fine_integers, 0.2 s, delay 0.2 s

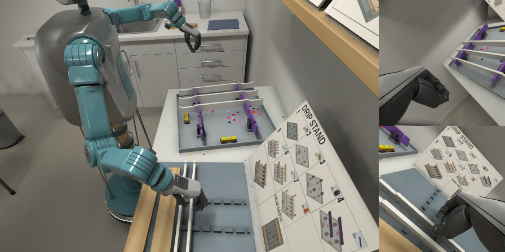R 303 -631 73, 0 0 -100, 96 -26 0, 18, tips 15 31 124, 22 63 125, 4 64 125. L 483 158 212, 0 0 -100, -95 32 0, 0, tips 14 -42 123, 21 -50 125, 4 -49 124. Base. Camera 282 -989 675, 9 76 -65, 98 -19 -8
30303,-63103,7296,24922,19046,-6,1785,1519,3060,12435,2161,6307,12548,370,6384,12506,48336,15845,21151,18347,-25485,22,0,1446,-4223,12344,2104,-5010,12539,430,-4858,12411,0,0,0

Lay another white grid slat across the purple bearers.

30318,-63067,4227,24915,19029,-9,1818,1514,3071,12435,2167,6379,12534,373,6427,12529,48332,15860,21152,18348,-25484,22,0,1643,-5308,11947,2009,-4182,12210,449,-4605,12288,1,0,0
